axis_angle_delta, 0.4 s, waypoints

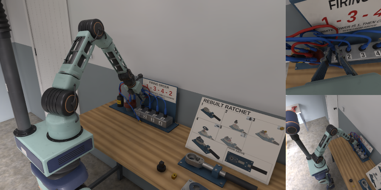R 671 111 145, 64 7 -77, 11 -99 1, 14. Base. Camera -338 -742 737, 70 59 -40, 65 -76 1

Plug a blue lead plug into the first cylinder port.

position: -0.1 0.0 -0.4; rotation: 0.92 -0.36 -0.11 0.5; gripper: 0.0
base: 0.0 0.0 0.0
